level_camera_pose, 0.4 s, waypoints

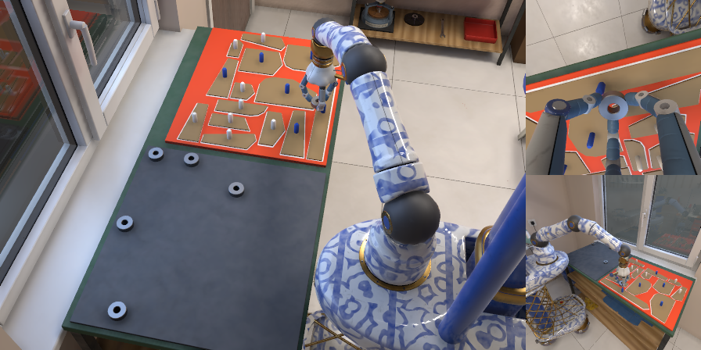R 170 1155 1210, 0 100 -1, -83 -1 -56, 37, tips 0 -27 146, 23 13 146, -23 13 146. Base. Camera 1233, 0 78 62, 100 0 0
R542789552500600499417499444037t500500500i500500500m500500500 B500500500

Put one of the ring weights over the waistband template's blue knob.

R548789556500600500418500443022t500515494i482489491m518490491
